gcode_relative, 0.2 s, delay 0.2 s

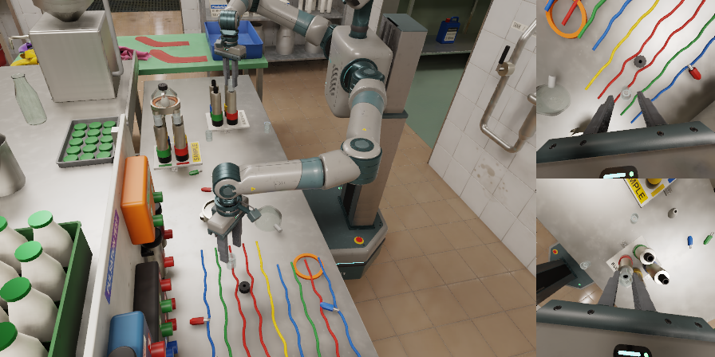R 538 -113 211, 0 0 -100, 80 -60 0, 28. L 550 692 72, 0 0 -100, 55 84 0, 54. Base. Camera 531 1359 888, -9 -77 -64, -100 9 4

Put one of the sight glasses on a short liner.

T1 G91 G1 X-0.4 Y-0.2 Z5.5 A-0.1 B0.1 C0.0 S43.2
